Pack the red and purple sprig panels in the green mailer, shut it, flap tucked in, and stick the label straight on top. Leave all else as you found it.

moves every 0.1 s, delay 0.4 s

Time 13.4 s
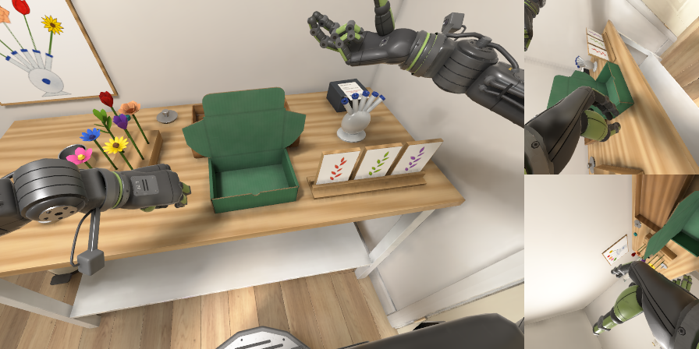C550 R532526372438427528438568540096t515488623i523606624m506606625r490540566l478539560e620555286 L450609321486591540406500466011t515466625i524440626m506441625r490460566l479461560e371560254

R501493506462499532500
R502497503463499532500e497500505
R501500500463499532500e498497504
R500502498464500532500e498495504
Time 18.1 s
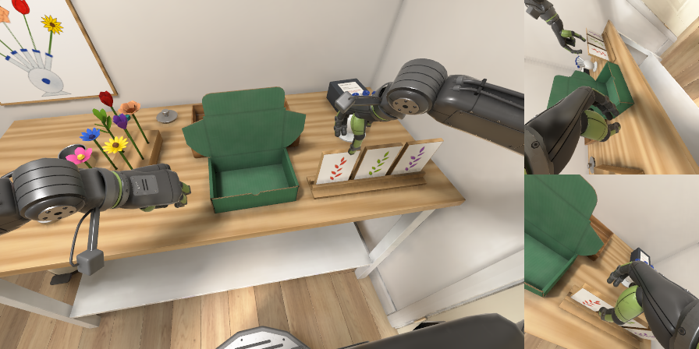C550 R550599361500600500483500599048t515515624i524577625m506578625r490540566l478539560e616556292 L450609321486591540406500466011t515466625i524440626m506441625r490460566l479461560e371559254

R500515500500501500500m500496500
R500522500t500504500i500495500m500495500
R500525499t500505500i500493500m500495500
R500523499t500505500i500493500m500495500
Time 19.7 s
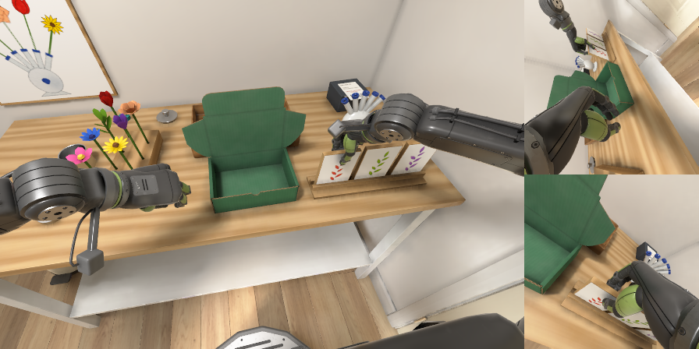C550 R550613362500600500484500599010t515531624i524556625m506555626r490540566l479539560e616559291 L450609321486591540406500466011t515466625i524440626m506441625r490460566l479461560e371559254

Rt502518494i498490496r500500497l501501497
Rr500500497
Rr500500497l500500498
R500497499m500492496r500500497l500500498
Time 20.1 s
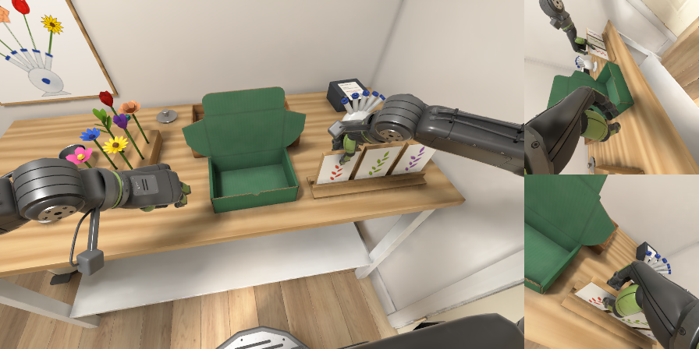C550 R550613362500600500484500599007t515534624i524556626m506556625r490540563l479539557e616559291 L450609321486591540406500466011t515466625i524440626m506441625r490460566l479461560e371559254

R500488499
R499477499r500501497l500501498
R496474498498495498500
R492476498497490495500
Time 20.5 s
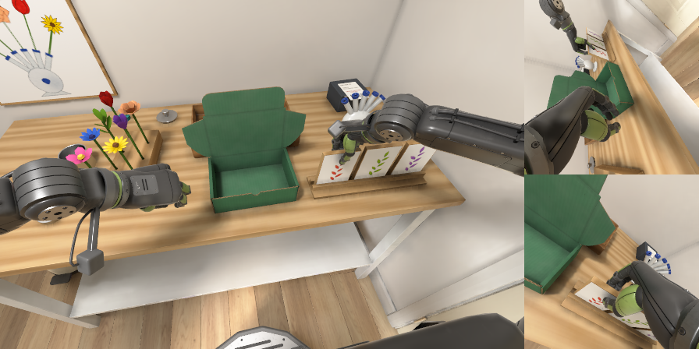C550 R550613362500600500484500599007t515534624i524555625m506556625r491540559l479540554e616559291 L450609321486591540406500466011t515466625i524440626m506441625r490460566l479461560e371559254

R487479498496487494500r499501499l500501499
R483482498495485493500
R479485497494484492500
R477487497494484492500r500501499l500500499
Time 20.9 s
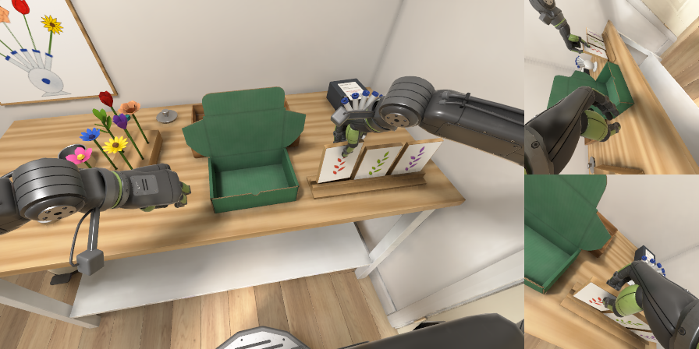C550 R548603361505600497475504597007t515534624i524555625m506556625r491541557l479541552e615557293 L450609321486591540406500466011t515466625i524440626m506441625r490460566l479461560e371559254

R475488496495483492500
R473490496495483492500
R471492496495484493500
R470494496495484493500e471492523
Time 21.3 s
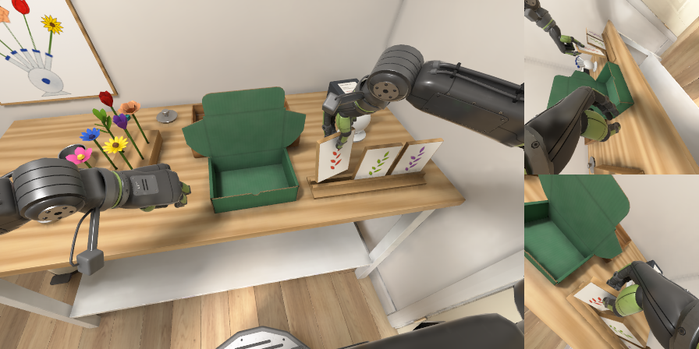C550 R541597360516598492456515589007t515534624i524555625m506556625r490542556l478542551e608554301 L450609321486591540406500466011t515466625i524440626m506441625r490460566l479461560e371559254

R469495496495484492500e468492523
R469496496495484492500e465492520
R468497497494484493500
R469498497494484493500
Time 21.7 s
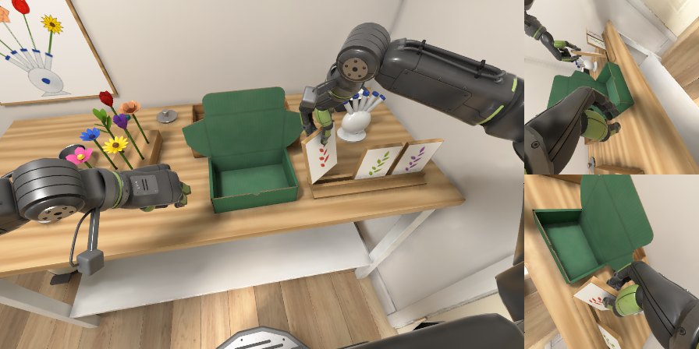C550 R527594359531594490436529572007t515534624i524555625m506556625r490542556l478542551e597552311 L450609321486591540406500466011t515466625i524440626m506441625r490460566l479461560e371559254

R469500497495484493500
R470501498495484492500
R470502498495483492500
R471503498495483493500
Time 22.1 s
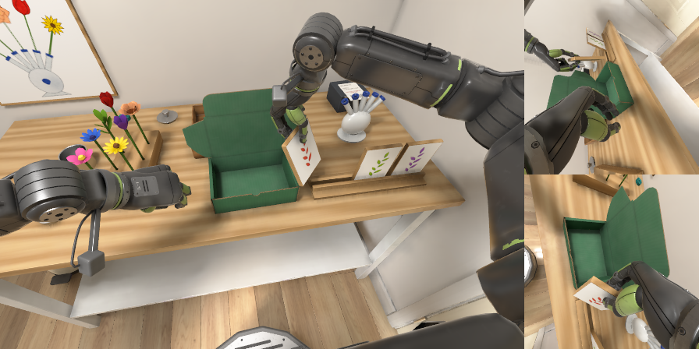C550 R516594358543590490426541554007t515534624i524555625m506556625r490542556l478542551e582550319 L450610320486591540406500466011t515466625i524440626m506441625r490460566l479461560e371559254

R473505499495484493500
R475506500495484493500i497489496r500501500
R478508501495484492500
R480509502495484492500
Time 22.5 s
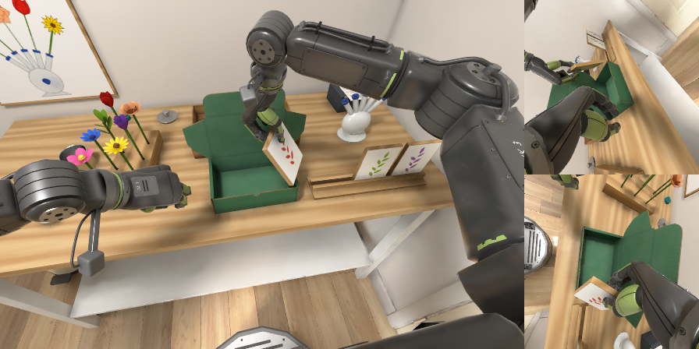C550 R502595357556583497421555528007t515534624i524555625m506556625r490542556l478542551e565549324 L450610320486591540406500466011t515466625i524440626m506441625r490460566l479461560e371559253

R484510504495484493500
R488511505495484494500
R494510504496487495500
R498508503498491496500
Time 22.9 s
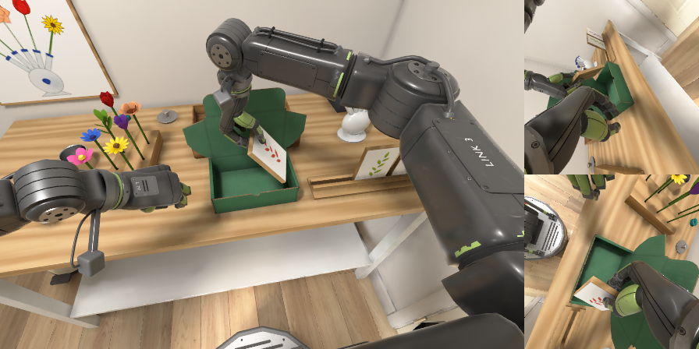C550 R493599358565576504424564507007t515534624i524555626m506556625r490543556l478542551e547550325 L450609320486591540406500466011t515466625i524440626m506441625r490460566l479461560e371559253

hold
R501500500500499499500
hold
hold
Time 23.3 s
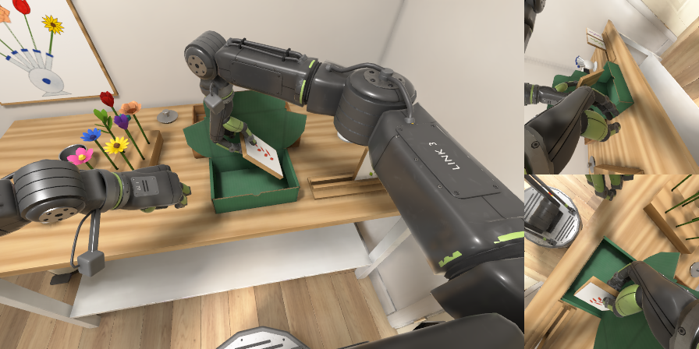C550 R490603361569571512430570489007t515534624i523555626m506556625r490543556l478542551e537552324 L450610320486591540406500466011t515466625i524440626m506441625r490460566l479461560e372559253

hold
hold
hold
R502499500
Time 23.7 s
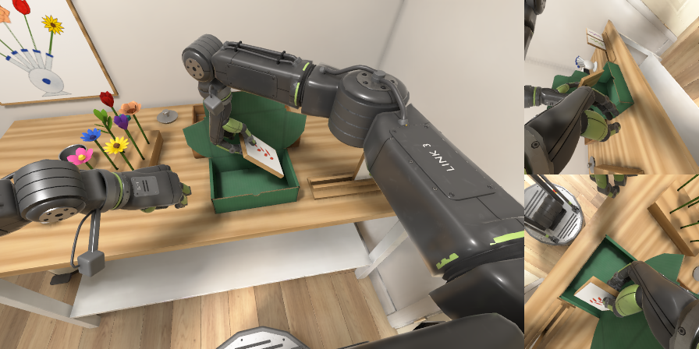C550 R489604361570570512431571488007t515534624i523555626m506556625r490543556l478542551e536552324 L450610320486591540406500466011t515466625i524440626m506441625r490460566l479461560e371559254

hold
R502499499
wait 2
R502507499
R502517499
R503526500500499500500e500511499
R503530500
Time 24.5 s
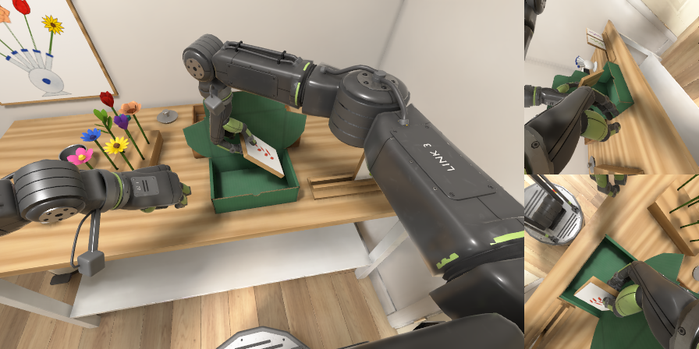C550 R490604361570571512431571488007t515534624i523555626m506556625r490543556l478542551e536552324 L450610320486591540406500466011t515466625i524440626m506441625r490460566l479461560e371559253

R503526500
R502519499
R502513499
R501510498
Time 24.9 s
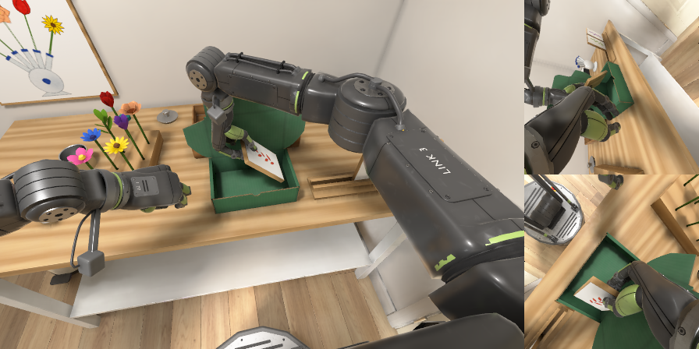C550 R490612362570570513431571487007t515534624i523555626m506556625r490543556l478542551e537556324 L450609320486591540406500466011t515466625i524440626m506441625r490460566l479461560e371559254

R501505499
R501501499t501517494i498488495m500493497
hold
hold
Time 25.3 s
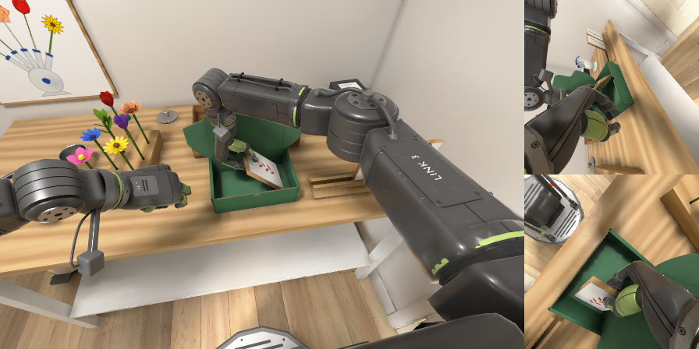C550 R491621362570570513431571487007t515534624i523555626m506556625r490543556l478542551e536560323 L450609320486591540406500466011t515466625i524440626m506441625r490460566l479461560e371559253

R496503498499500503500t501513496i498492497m500494498
R491508497499500505500t501505499i499497499m500498499
R491509497499500506500t500499500i500501500m500501500
R495507498499500508500t500497500i500503500m499503500
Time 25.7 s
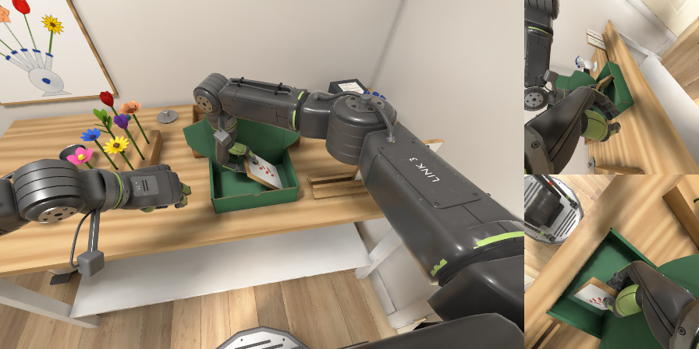C550 R491622362570570513431571487007t514533624i524554625m506556625r490543556l478542551e536561323 L450609320486591540406500466011t515466625i524440626m506441625r490460566l479461560e371559253

R498507499498500509500t500495500i500504500m499505500
R499508499498500509500t500483499i500519499m500517499r500498503l500499504
R499509498498500510500t500477500i501529498m500525500r500497504l500499503
R499509498498500511500t500483500i498529497r500499505l501498505
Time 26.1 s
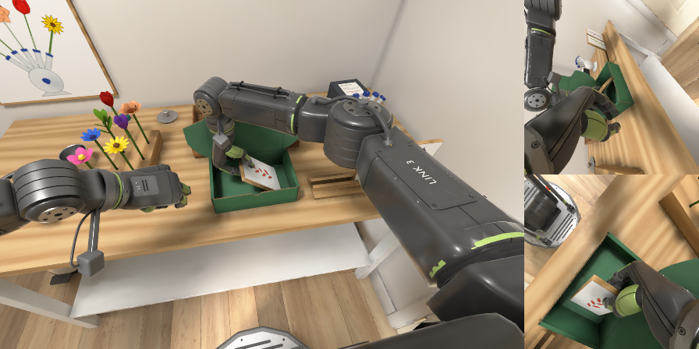C550 R487626361563577512425564486011t515531624i525557626m506558626r490543556l478542551e537564323 L450609320486591540406500466011t515466625i524440626m506441625r490460566l479461560e372559254

R500510498498500511500t500492500i497522496r500499503l500500503
R501510499499500511500i497510498l500500503
R502512499498500511500i500496502r500500502e516510498
R503513500498500512500i501490503r500500502l501500502e516511498
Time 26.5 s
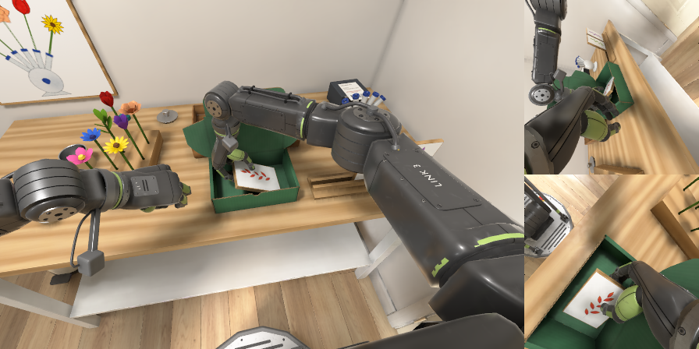C550 R485630361551585509416552484058t515511624i525586624m506581626r490541560l478540554e543568323 L450609320486591540406500466011t515466625i524440626m506441625r490460566l479461560e371559254

R503514500498500512500i501490502m501500499r500500502
R503513499498500512500i501495501r500500502
R503507499499500508500r500500502l500499501
Rr500500502
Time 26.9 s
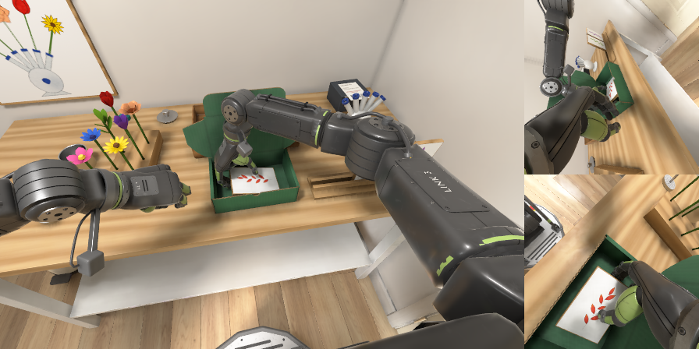C550 R485636361536593507409537483063t515509624i523589624m506585626r490540563l478540558e550572322 L450609320486591540406500466011t515466625i524440626m506441625r490460566l479461560e371559253

hold
hold
R506492500t500505500i500495500m499495500
R509479500i500495500
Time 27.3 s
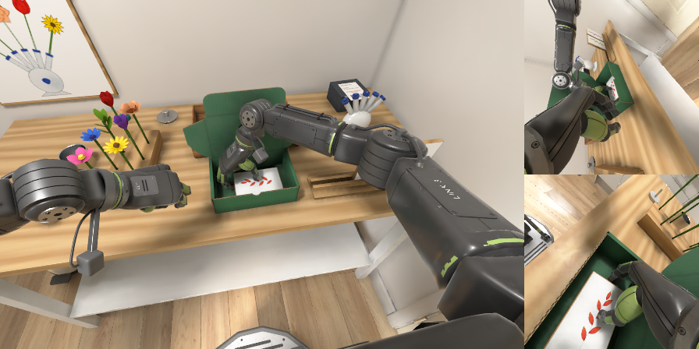C550 R484639361524597505405525482060t515509624i524583625m507584625r490540565l478539559e554576322 L450609321486591540406500466011t515466625i524440626m506441625r490460566l479461560e371559254

R507460500500500499500t500505500i499500500
R504450498500501500500t500501500i500499500m500500501
R507454496500507501500t500506500i500497500m500498500r500500499e516478503
R513465494501514501500t500502500i500497500m500497500r499500500
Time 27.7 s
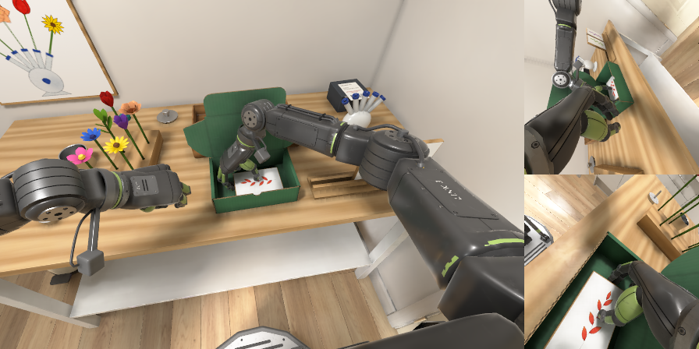C550 R486637361525597505405525482055t515511624i524581625m506582625r490540566l478539559e557574322 L450609321486591540406500466011t515466625i524440626m506441625r490460566l479461560e371559254

R525473496502518502500t500507500i500497500m500496500r500500499
R535478497502518503500t500499500i501500500m500499500r500500501
R545479499501518503500t500499500i500501500
R551480500501518503500i500501500
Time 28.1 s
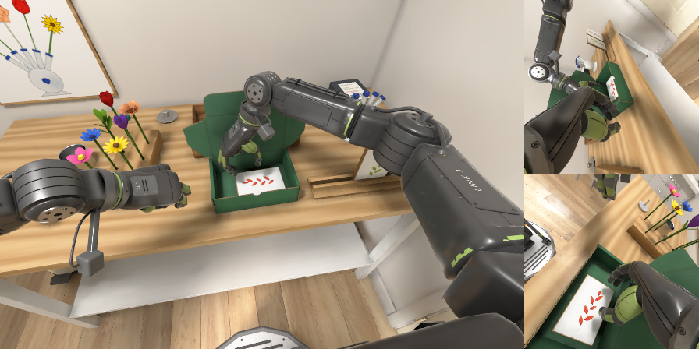C550 R489617360524597504403525493046t515517624i523577625m506578625r490540566l478539559e564566323 L450609320486591540406500466011t515466625i524440626m506441625r490460566l479461560e371559254

R554482501501517502500e546491480
R554485502501516502500e544489477
R554486503501515502500e540492475
R555487504501515502500e537494473
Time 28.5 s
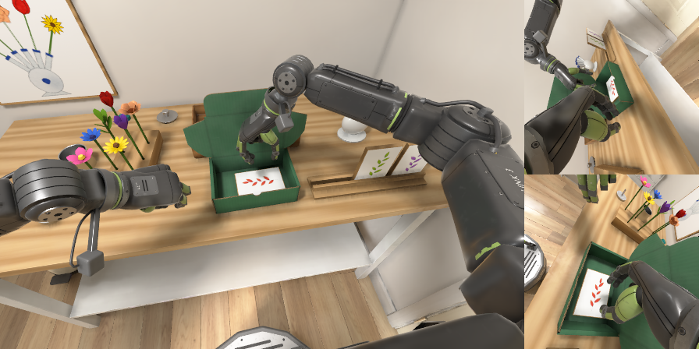C550 R504609359521598500404521517045t515517624i524577625m506577625r490540566l478539559e584563317 L450609320486591540406500466011t515466625i524440626m506441625r490460566l479461560e371559253

R555488504502514502500
R555489504502514502500
R555490505501514501500
R555490505501514501500
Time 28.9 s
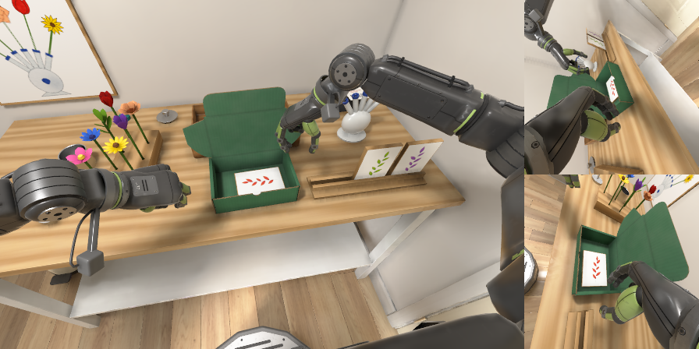C550 R528603361517599498410516540046t515517624i524577625m506577625r490540566l478539559e602559306 L450609320486591540406500466011t515466625i524440626m506441625r490460566l479461560e371559254

R555491505501515502500
R555492506502515502500
R555493506502515502500
R555494506501516502500
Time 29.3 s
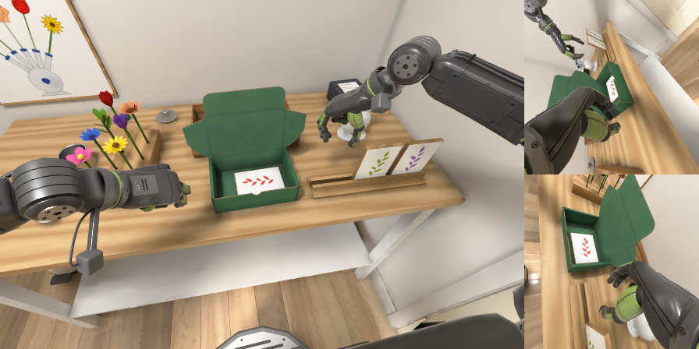C550 R555597363513599497422512561046t515517624i524577625m506577625r490540566l478539559e614557294 L450609321486591540406500466011t515466625i524440626m506441625r490460566l479461560e371559254

R554496506502517502500
R552498506502518502500
R547500505502519502500
R540501505502519502500
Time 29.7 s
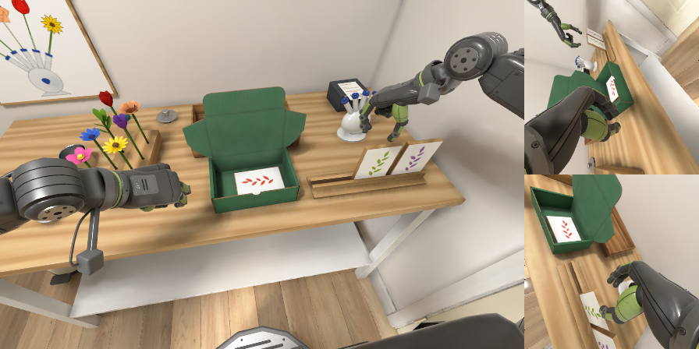C550 R576595366509600497435509576046t515517624i524577625m506577625r490540566l478539559e621555283 L450609321486591540406500466011t515466625i524440626m506441625r490460566l479461560e371559254

R530504504502519502500
R521507502502518502500
R512506501502515502500
R505504500502510501500
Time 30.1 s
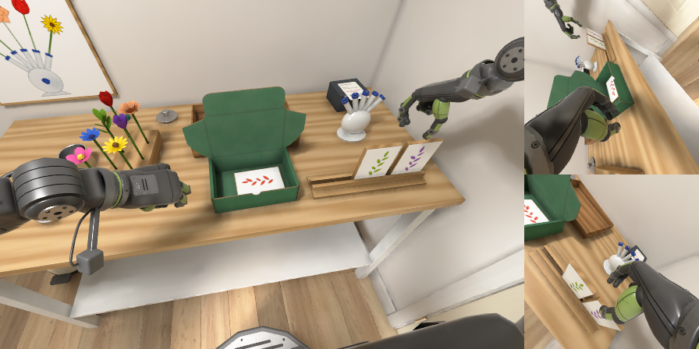C550 R598595369504600497458504591046t515517624i524577625m506577625r490540566l478539559e624554276 L450609321486591540406500466011t515466625i524440626m506441625r490460566l479461560e370559254

R501502499501505500500
hold
R499499499
hold
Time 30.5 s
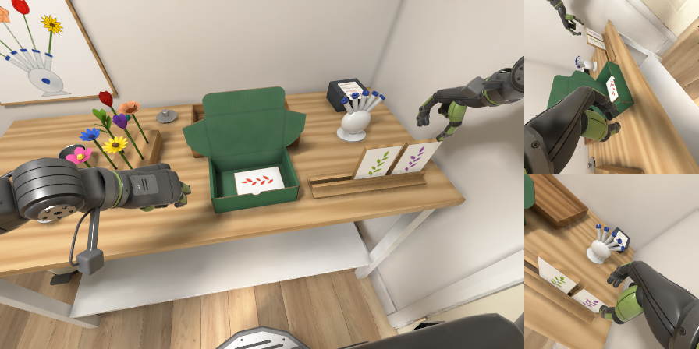C550 R606598370500600499481501598046t515517624i524577625m506577625r490540566l478539559e626553273 L450609321486591540406500466011t515466625i524440626m506441625r490460566l479461560e370559254

hold
hold
R498498499
hold
R498498499
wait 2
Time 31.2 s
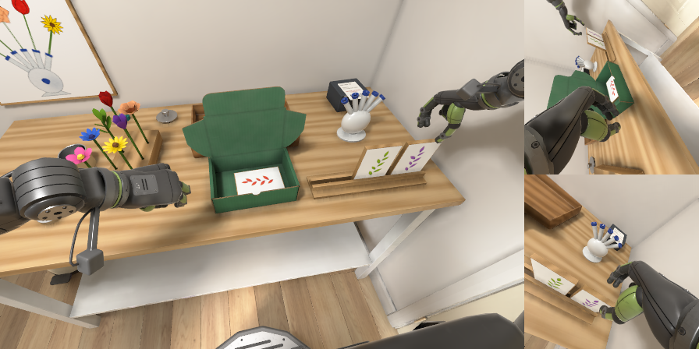C550 R606599370500600500484500599046t515517624i524577625m506577625r490540566l478539559e626553273 L450609321486591540406500466011t515466625i524440626m506441625r490460566l479461560e370559254

hold
R500506499t500505500i500495500m500495500
R501515499
R501523499t500505500i500495500m500495500
R500526499t500504500i500495500m500495500
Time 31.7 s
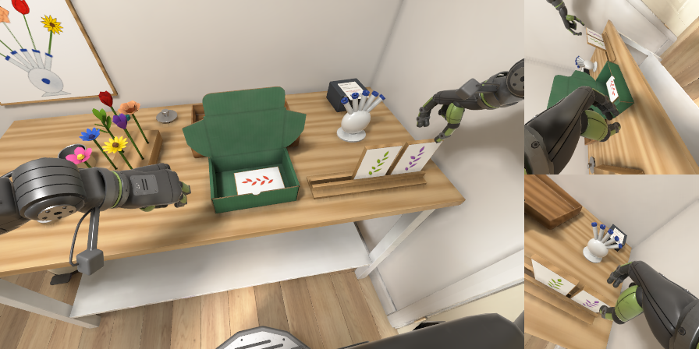C550 R606599370500600500484500599046t515517624i524577625m506577625r490540566l478539559e626553273 L450609321486591540406500466011t515466625i524440626m506441625r490460566l479461560e370559254

R499523499t500504500i500495500m500496500
R499517499t500504500i500495500m500495500
R499508499t500504500i500495500m500496500
Rt500504500i500495500m500495500
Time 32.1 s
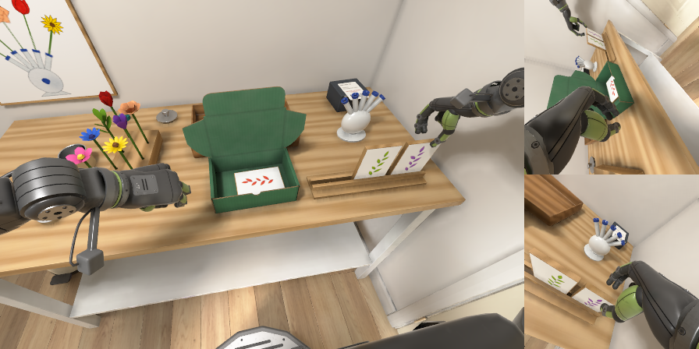C550 R606606371500600500484500599035t515522624i524572625m506572625r490540566l478539559e626555273 L450609321486591540406500466011t515466625i524440626m506441625r490460566l479461560e371559254

Rt500505500i500495500m500495500
Rt500505500i500495500m500495500
Rt500505500i500495500m500495500
Rt500505500i500495500m500495500
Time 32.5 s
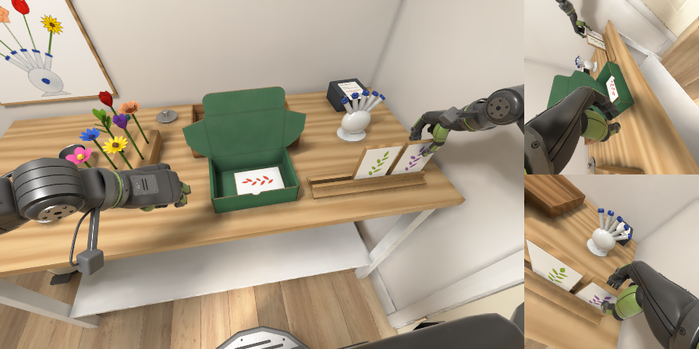C550 R606613371500600500484500599023t515527625i524564625m506565625r490540566l478539559e625555273 L450609321486591540406500466011t515466625i524440626m506441625r490460566l479461560e370559254

Rt500505500i500495500m500495500
Rt500501500i500494500m500495500
Rt500505498i499498499m500499499
Rt501513496i499496498m500497498r500500498l501500498
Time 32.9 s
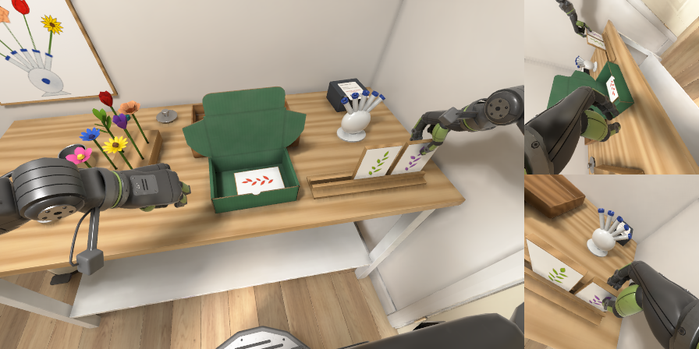C550 R606613371500600500484500599011t515533625i524559626m506559625r490540566l478539559e625555273 L450609321486591540406500466011t515466625i524440626m506441625r490460566l479461560e371559254

Rt502520493i498494497m500494497r500500497
Rt502520493i498491496m500492496r500500497l501501497
Ri498490496m499491495r500500497
Rr500500497l501500498
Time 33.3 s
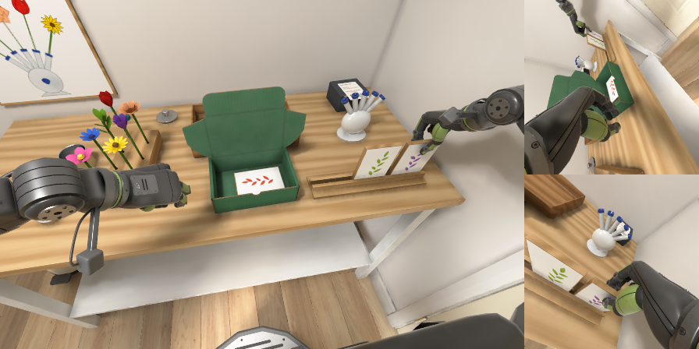C550 R606613371500600500484500599009t515533625i524557626m506557625r490540566l478539559e625555273 L450609321486591540406500466011t515466625i524440626m506441625r490460566l479461560e371559254

R499497499m499491496r500500497l500500498
R499488499r500500497l500500498
R499477498
R498468494499496498500r500501497l500501498
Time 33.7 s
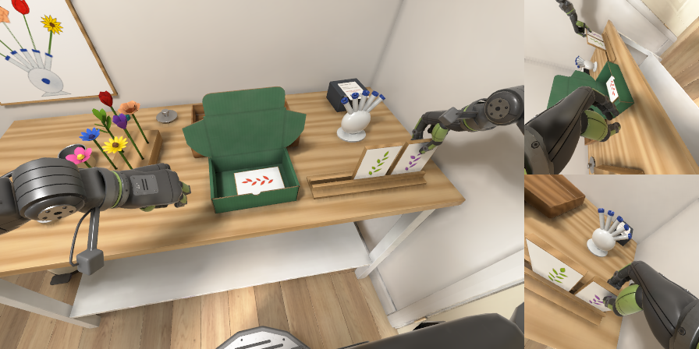C550 R606613371500600500484500599007t515535624i524557625m506557625r490540562l479540556e625555273 L450609321486591540406500466011t515466625i524440626m506441625r490460566l479461560e370559254

R495465489497491496500
R488464485496487494500
R480465483495485493500r500501498l500501499
R472468483494484492500e498496509
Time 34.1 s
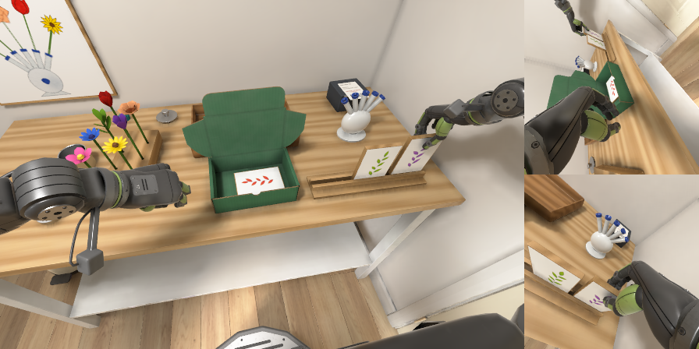C550 R606605370501600499481501598007t515535624i524557625m506557625r490540559l479540553e626554272 L450609321486591540406500466011t515466625i524440626m506441625r490460566l479461560e370559254

R464472484494484492500e496496514
R457476486494484493500r499502499l500500499e493498519
R453480486494484493500e490500525
R449482488495484493500e486498530
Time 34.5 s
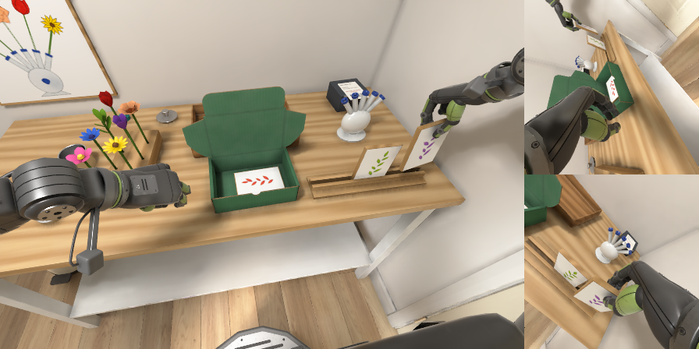C550 R599591363513599493462511592007t515535624i524557625m506557625r490542556l478542552e625553274 L449609321486591540406500466011t515466625i524440626m506441625r490460566l479461560e370559254

R447485489495485493500
R446489490495485493500
R445492492495486493500
R445495493495486494500e470495537 Le500501500
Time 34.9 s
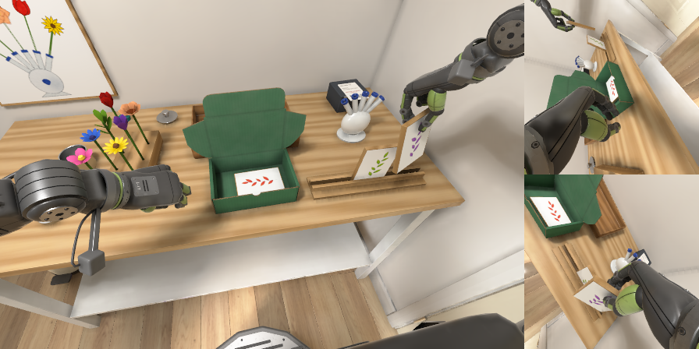C550 R579583357525596490443523579007t515535624i524557625m506557625r490543556l478542551e621552284 L450610321486591540406500466011t515466625i524440626m506441625r490460566l479461560e371559254

R445497494495487494500
R445499494495487494500
R445501495496486494500
R445503497496486494500
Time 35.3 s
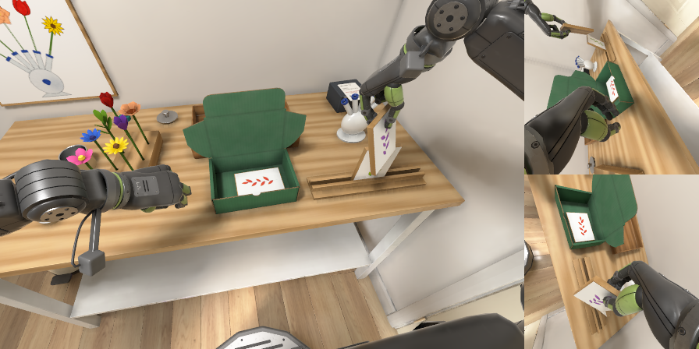C550 R553580354539592490429536561007t515535624i524557625m506557625r490543556l478542551e610551299 L450610321486591540406500466011t515466625i524440626m506441625r490460566l479461560e371560254

R446506498496486494500
R446509499496486493500e447495525
R447511501495486493500
R448513503495485493500
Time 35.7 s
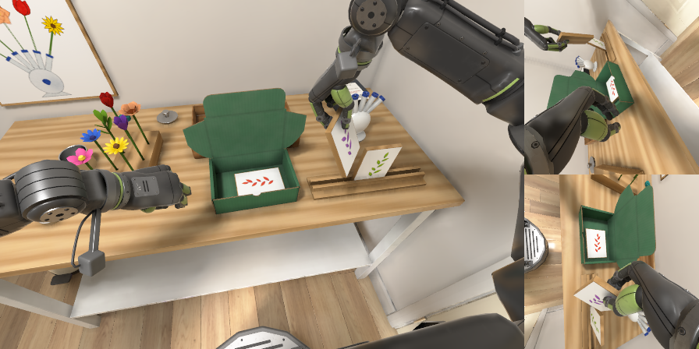C550 R533581353548588493423546545007t515535624i524557625m506557625r490543556l478542551e592550314 L450610321486591540406500466011t515466625i524440626m506441625r490460566l479461560e371560254

R451517504495484494500
R456521506495484493500
R462524508495484493500
R469526510496484493500
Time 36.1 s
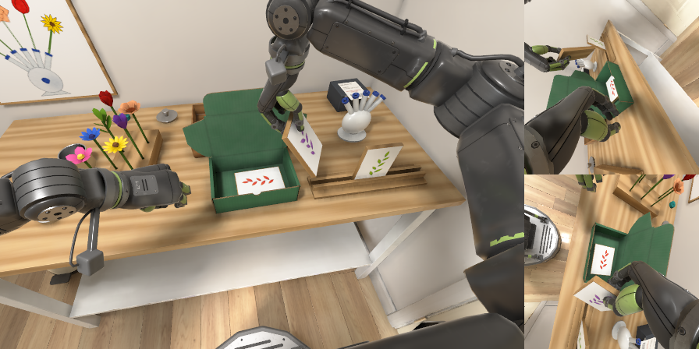C550 R510584354558581498421557524007t515535624i524557625m506557625r490543556l478542551e568548323 L450609320486591540406500466011t515466625i524440626m506441625r490460566l479461560e371559254

R478527511496485494500
R487523510497488495500
R494517507498491497500
R498508504499495498500
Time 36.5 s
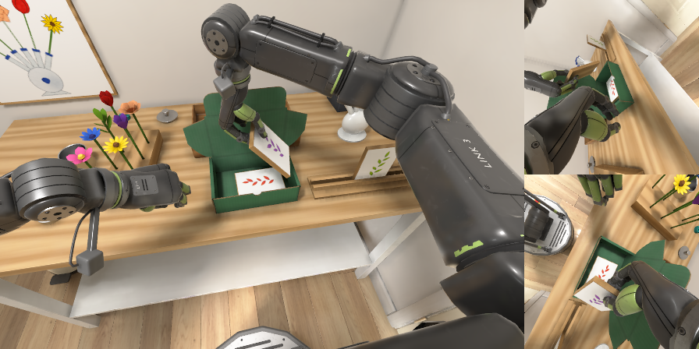C550 R492597358567574508426568497007t515535624i524557625m506557625r490543556l478542551e545551325 L450609320486591540406500466011t515466625i524440626m506441625r490460566l479461560e371559253

R501501501
hold
hold
hold
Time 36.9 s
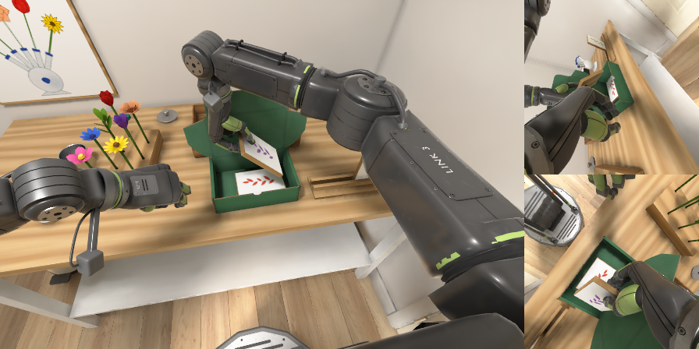C550 R489603361570571512431571487007t515535624i524557625m506557625r490543556l478542551e535554323 L450609320486591540406500466011t515466625i524440626m506441625r490460566l479461560e372559253

R501499499
R502499499
R503500499
hold
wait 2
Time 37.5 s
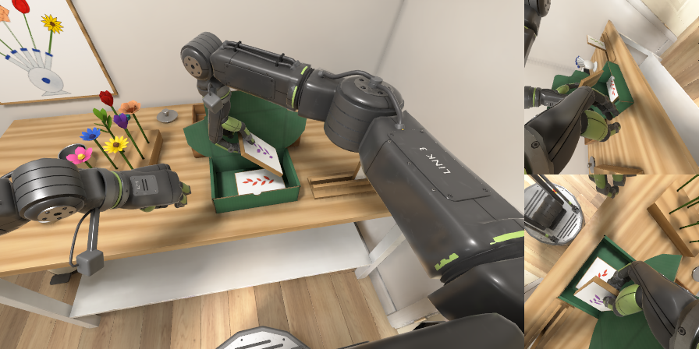C550 R489603362570571513431571487007t515535624i524557625m506557625r490543556l478542551e535554323 L450609320486591540406500466011t515466625i524440626m506441625r490460566l479461560e371559253

R502510498
R504522498e502509500
R505529498500499500500
R505528499
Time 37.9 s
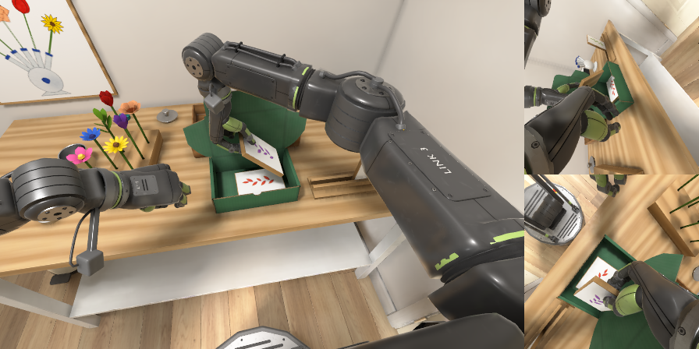C550 R489603362570571513431571487007t515535624i524557625m506557625r490543556l478542551e536554324 L450609320486591540406500466011t515466625i524440626m506441625r490460566l479461560e371559253

R503523499
R502515499
R501507498
hold
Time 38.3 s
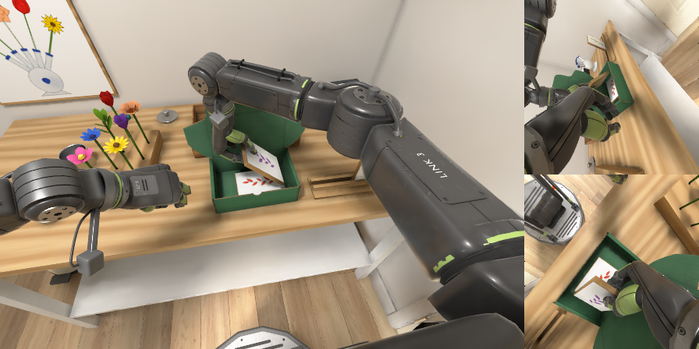C550 R491615361570570513431571487007t515535624i524557625m506557625r490543556l478542551e537560323 L450609320486591540406500466011t515466625i524440626m506441625r490460566l479461560e371559253

hold
hold
hold
R497502498499500503500t501514495i499492497m500494497
